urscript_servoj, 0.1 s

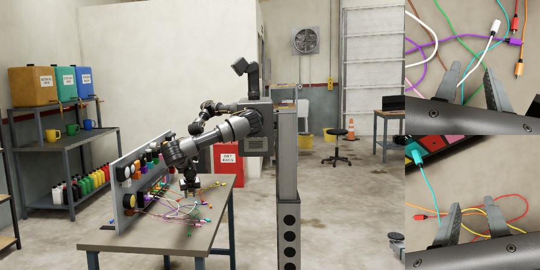R joints 91 43 -119 122 -64 -41 -3, 504 -309 972, 45 -9 -89, -21 -98 0, 33. L joints 74 25 -112 112 -34 -26 -89, 423 26 905, 13 -50 -86, -95 -32 5, 33. Torso joints 856. Base. Camera 23 1906 1584, 16 -97 -17, -99 -15 -5
servoj([1.5953, 0.7514, -2.0695, 2.1247, -1.1146, -0.7083, -0.0520]) # right
rq_move(180) # right
servoj([1.2969, 0.4286, -1.9578, 1.9611, -0.5924, -0.4477, -1.5564]) # left
rq_move(178) # left
set_torso([0.856])
set_base([0.000, 0.000, 0.0000])

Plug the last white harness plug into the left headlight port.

servoj([1.6163, 0.9638, -2.0651, 2.1698, -1.0725, -0.6699, -0.2168]) # right
servoj([1.2320, 0.3460, -1.9542, 1.8489, -0.5017, -0.3749, -1.7741]) # left
